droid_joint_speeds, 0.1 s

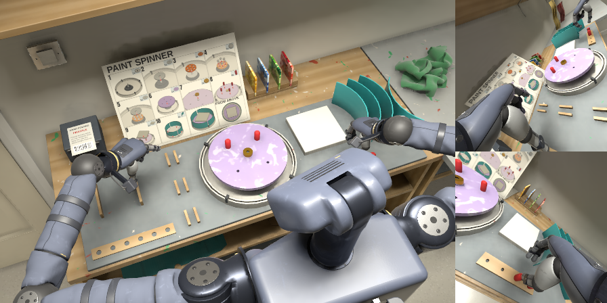R joints 106 86 -116 136 52 -59 59, 429 -314 120, 0 0 -100, 100 3 0, 30, tips 14 24 124, 24 69 125, 7 69 125, -10 40 66, -21 39 59. L joints 65 78 -64 109 108 -46 -29, 517 287 180, 16 -19 -97, -63 74 -25, 72, tips 15 13 123, 16 -105 124, 6 -43 74, -10 -40 67, -21 -39 60. Torso joints 675. Base. Camera -208 246 1199, 56 -15 -82, -30 -95 -3

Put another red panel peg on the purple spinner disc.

[-0.26, 0.10, -0.14, -0.06, -0.35, 0.29, 0.06, 0.69, 0.000, 0.000, 0.000, 0.000, 0.000, 0.000, 0.000, 0.000, 0.000, 0.000, 0.000, 0.000, 0.000, 0.000, 0.000, 0.00, -0.01, 0.00, -0.01, 0.00, 0.00, -0.01, 0.25, 0.000, 0.000, 0.000, 0.000, 0.000, 0.000, 0.000, 0.000, 0.000, 0.000, 0.000, 0.000, 0.000, 0.000, 0.000, 0.000, 0.000, 0.000, 0.00]
